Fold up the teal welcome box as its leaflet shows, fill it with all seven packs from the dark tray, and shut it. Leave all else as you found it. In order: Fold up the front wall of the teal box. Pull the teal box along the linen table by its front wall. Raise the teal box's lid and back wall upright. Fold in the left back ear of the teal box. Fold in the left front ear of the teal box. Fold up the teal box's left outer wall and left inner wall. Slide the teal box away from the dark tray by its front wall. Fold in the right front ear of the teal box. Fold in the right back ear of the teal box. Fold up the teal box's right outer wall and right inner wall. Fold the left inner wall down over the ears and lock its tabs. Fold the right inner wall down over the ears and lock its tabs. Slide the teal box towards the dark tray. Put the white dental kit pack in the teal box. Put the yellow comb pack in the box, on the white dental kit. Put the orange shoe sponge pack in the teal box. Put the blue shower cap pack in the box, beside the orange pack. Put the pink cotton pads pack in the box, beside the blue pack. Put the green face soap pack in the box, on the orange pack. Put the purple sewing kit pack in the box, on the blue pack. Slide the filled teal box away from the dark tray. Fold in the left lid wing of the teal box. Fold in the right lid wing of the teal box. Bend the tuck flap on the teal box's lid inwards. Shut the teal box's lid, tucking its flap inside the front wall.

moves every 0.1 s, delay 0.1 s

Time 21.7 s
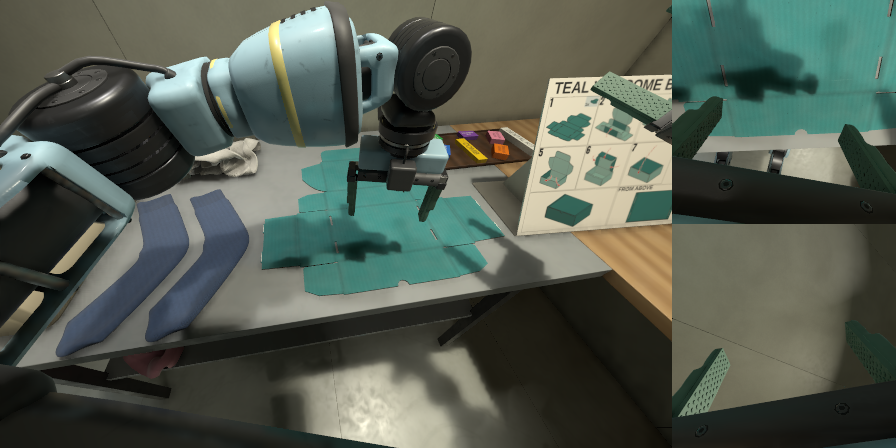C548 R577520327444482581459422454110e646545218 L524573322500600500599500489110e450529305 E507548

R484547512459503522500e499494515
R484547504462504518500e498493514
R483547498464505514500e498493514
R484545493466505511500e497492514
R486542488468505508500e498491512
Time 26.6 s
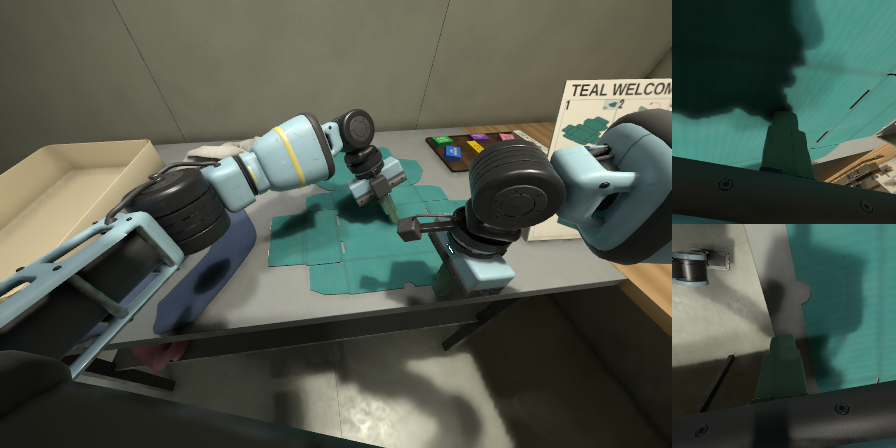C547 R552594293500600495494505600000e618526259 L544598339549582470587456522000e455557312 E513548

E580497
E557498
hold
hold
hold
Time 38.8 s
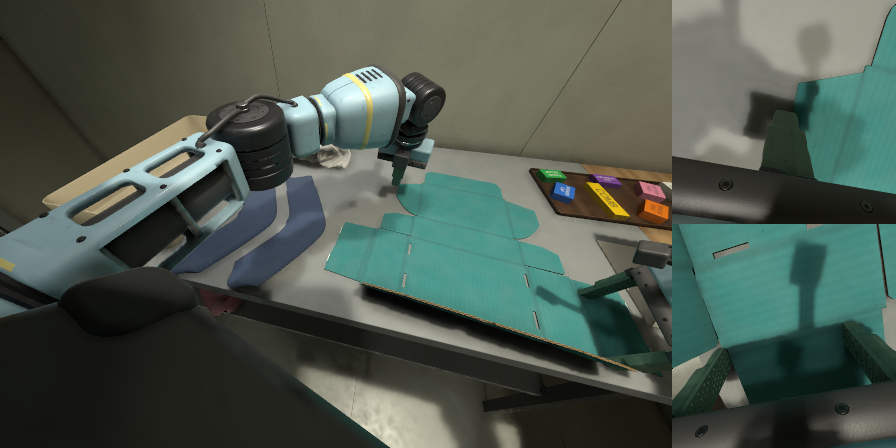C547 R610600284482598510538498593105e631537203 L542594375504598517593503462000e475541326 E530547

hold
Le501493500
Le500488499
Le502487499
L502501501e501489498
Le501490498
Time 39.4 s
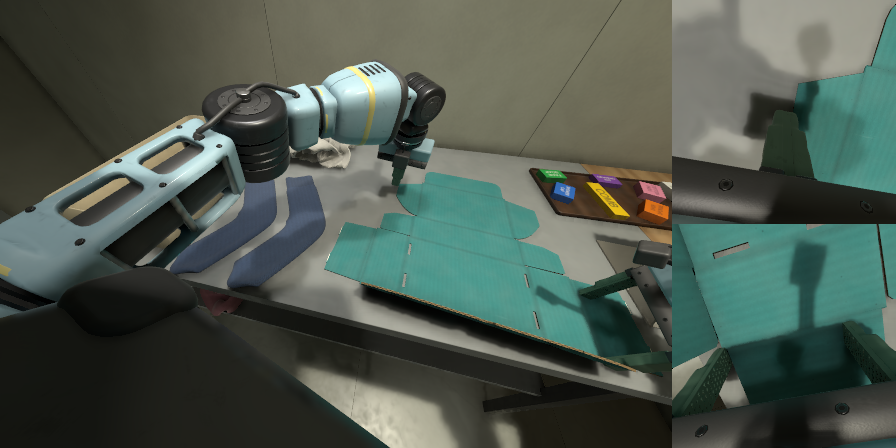C547 R610600284482598509538498593105e631537203 L542594375504598517593503462000e475536325 E530547

hold
hold
hold
R500505500
R500497500
R500495501
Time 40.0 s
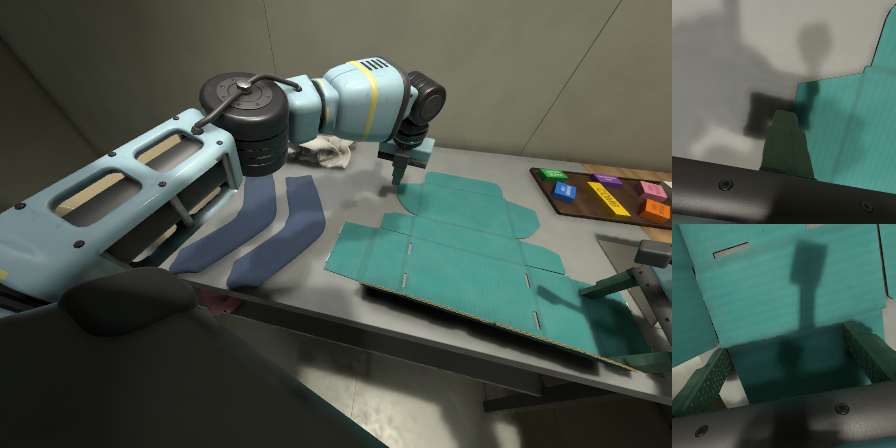C547 R610599283481598509538499593105e630537202 L542593375504598517593503462000e475534324 E530547

R500496503499500501488 L500501500500499500500
R500498504 L498506502500498500500
R501501504e499497503 L498514505500497500500
R501505503e499497503 L499516505500497500500
R501508501e500502500 L500515502500498500500
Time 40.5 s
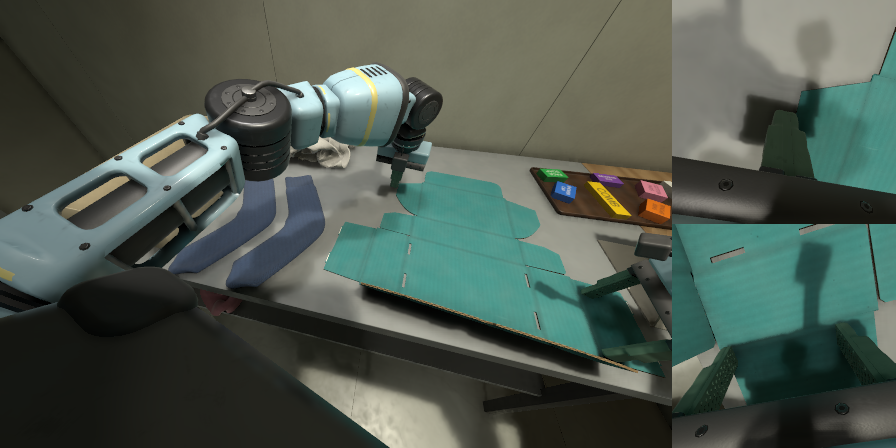C547 R610599285481598508538500593093e630536205 L541598376503598517594503466000e476537324 E530547

R500510500e500504501 L503509500
R500514500 L506506498
R500515500 L508506497
L510506496
L510506497
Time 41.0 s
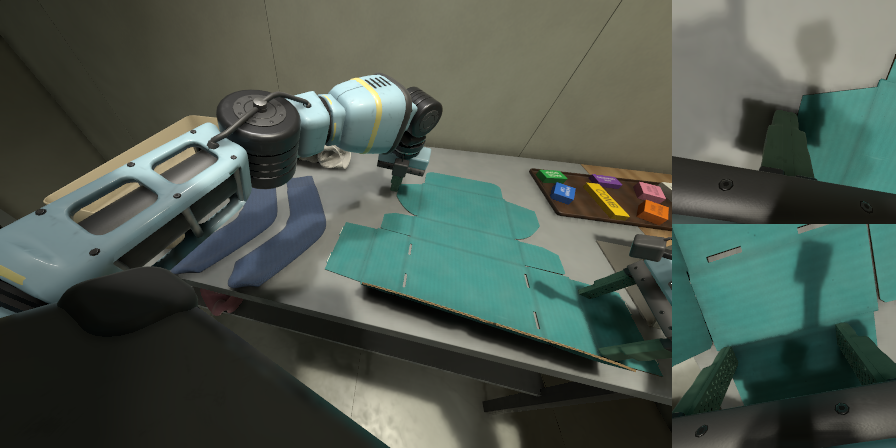C547 R611599285481598508538500593093e631537206 L543600377502598518594504467000e479539323 E530547

L509504497
L508503497
L508500497
L509494496498501495500
L510488495496502491500
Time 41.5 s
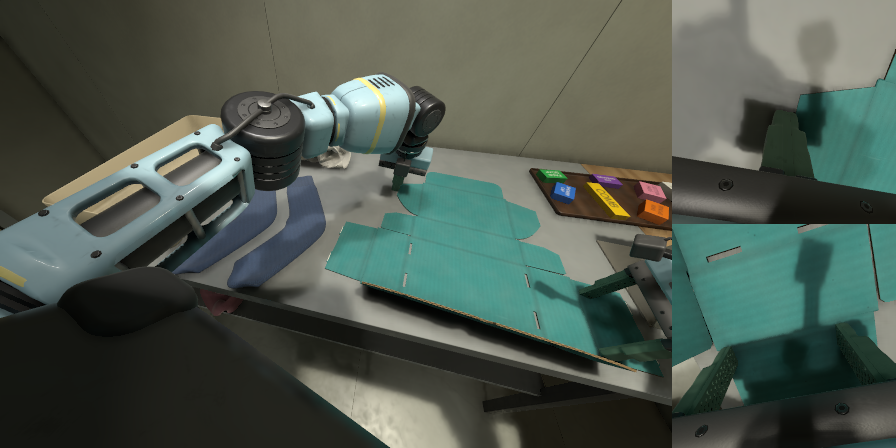C547 R611599285481598508538500592093e630537205 L543598377504598518594503467000e479539323 E530547

L511487494494503487500
L512489494493504484500
L513492493493504482500
L514496492492504482500
L514500492492505482500
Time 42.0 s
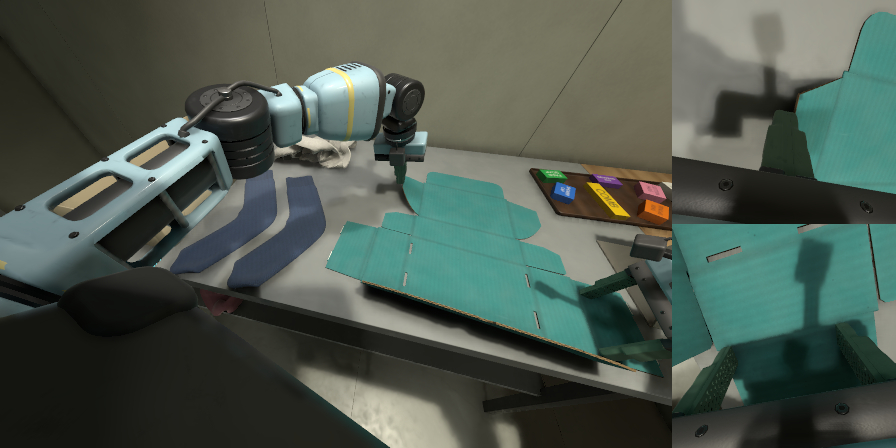C547 R611599285481598508538500592093e631537205 L546593376531595508590474464000e467539329 E530547

L514502491492505482500
L515505491492505482500
L515506491492505482500
L513502490491505483500e488517503
L510497489490505485500e491513502
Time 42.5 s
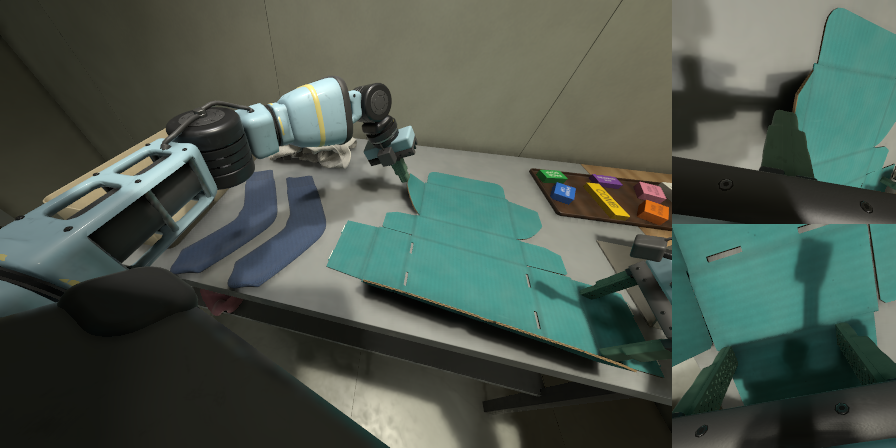C547 R611599285481598508539500592093e631537205 L549591375559581494574443464000e457547332 E530547

L505488490492503490500
L496477492496501494500
L492471485
L489468479
L486468473
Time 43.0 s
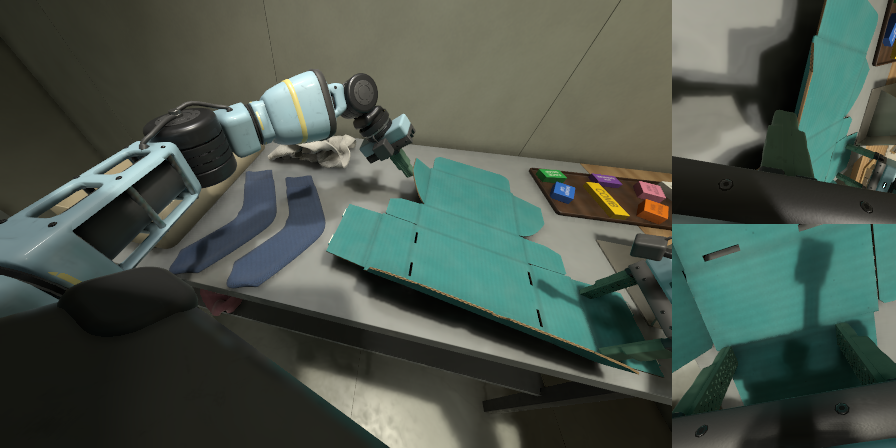C547 R611599285481598508539500592093e630537205 L547579367567573488567434466000e446544333 E530547

L485471467e467481500
L485476463e470481499
L486481460
L490488457500500503500
L496494455501500505500
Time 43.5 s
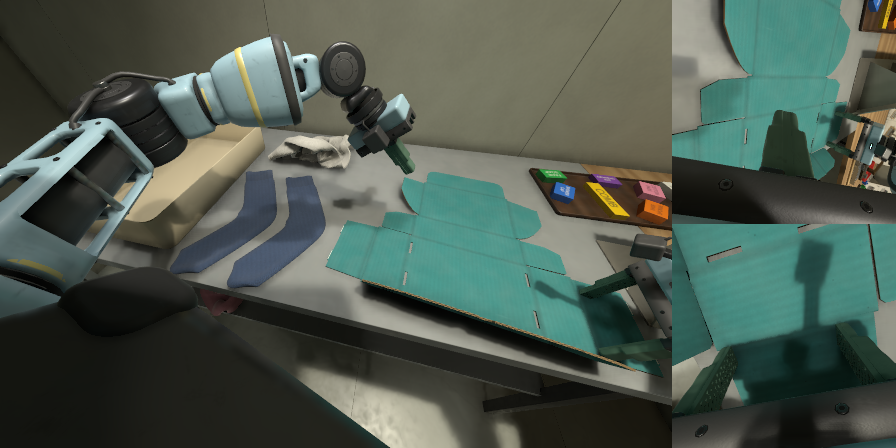C547 R611599285481598508539500592093e630537205 L539566346566574488567434466000e430536332 E530547

L501503454503499508500
L504511456504498511500e512479498
L506521460504498513500
L507529465504498514500
L503536471503499511500
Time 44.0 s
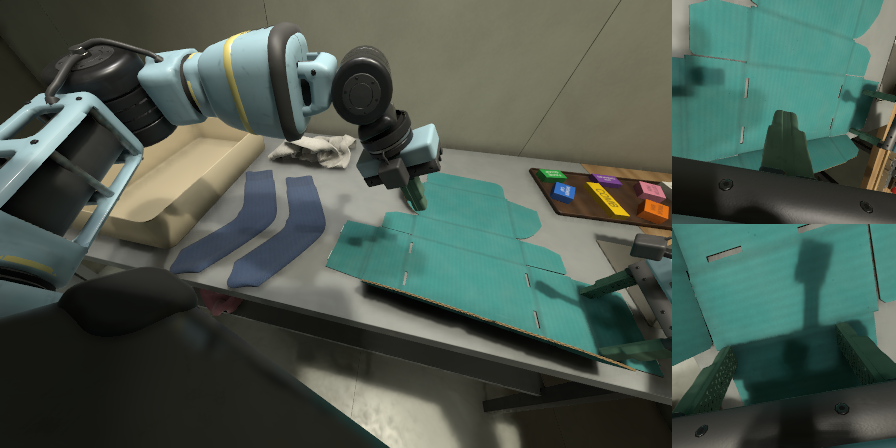C547 R611599285481598508539500592093e630537206 L540572324552585495579449464000e434528332 E530547

L499538477502499507500
L496532484501500504500
L497521489e502504501
L499511495
hold
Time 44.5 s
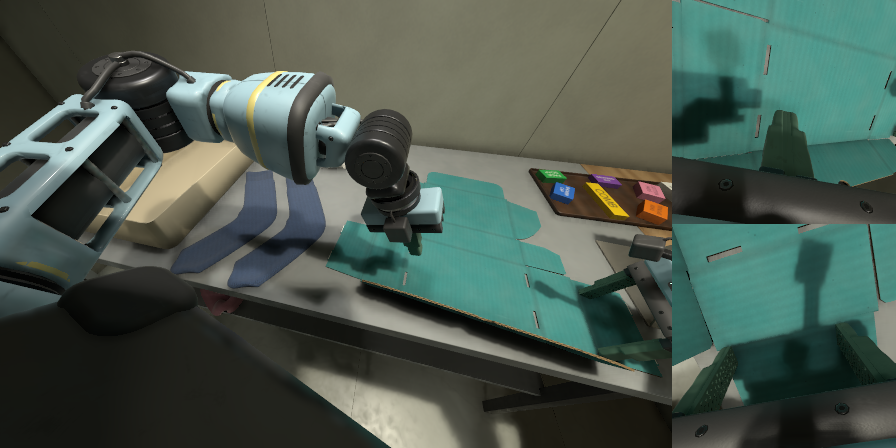C547 R611600286481598508539500592093e630537206 L539588314544590498583458463000e441531332 E530547

hold
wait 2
L501501501
L502496504
L504487510
L505476518499500498500
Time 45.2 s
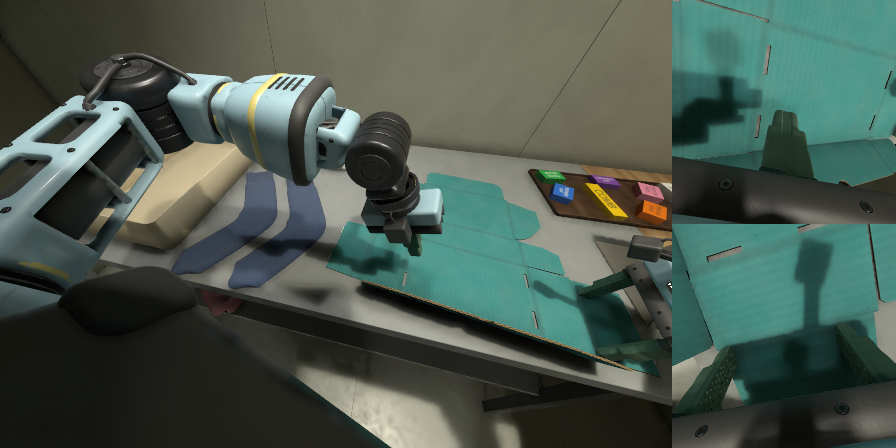C547 R611600286481598508539500592093e630537206 L540585315544590497583458463000e441530332 E530547

L505465524498501494500
L501462531496501490500
L497466538495502488500e474504499
R499510500 L496477545495502487500
R499500500 L498488551495502486500
